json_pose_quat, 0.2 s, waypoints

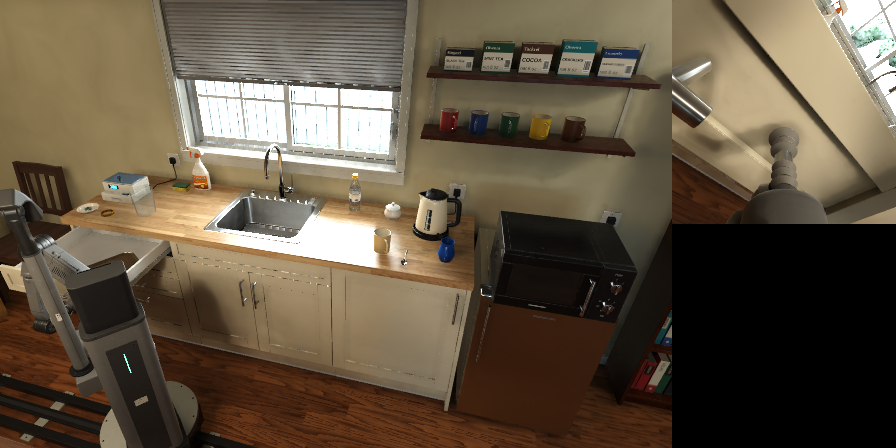R 361 96 35, 65 -76 0, -33 -28 90, 0. Base. Camera -1536 -55 1288, 72 -47 -51, -55 -84 -1
{"arm": {"position": [0.361, 0.096, 0.035], "rotation": [0.591, 0.701, 0.091, 0.388], "gripper": 0.000}, "base": [0.000, 0.000, 0.000]}

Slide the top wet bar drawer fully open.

{"arm": {"position": [0.348, 0.113, 0.034], "rotation": [0.591, 0.701, 0.093, 0.389]}}
